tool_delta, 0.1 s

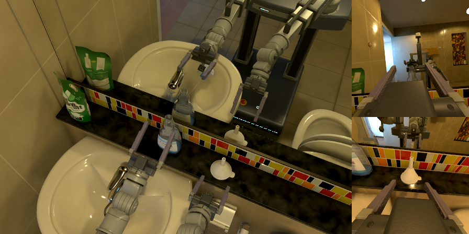R 125 1106 426, 38 45 81, 91 0 -42, 80. L -56 933 537, 40 -28 87, 91 0 -42, 80. Camera 2114, 0 85 53, 100 0 0

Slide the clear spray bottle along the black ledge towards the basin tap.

R479500511500502500500 L478500494500502500500
